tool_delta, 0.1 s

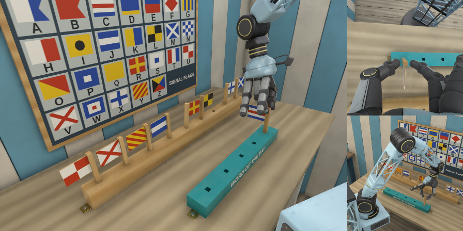R 321 330 692, 21 93 -31, -70 -8 -71, 24, tips 0 -25 176, 30 125 157, 0 22 178, -30 122 160. Base. Camera 476, -2 46 89, 100 4 0

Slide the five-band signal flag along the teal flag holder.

R497500511500500500492t500503500i500501499m500495500r500503497 B500500500
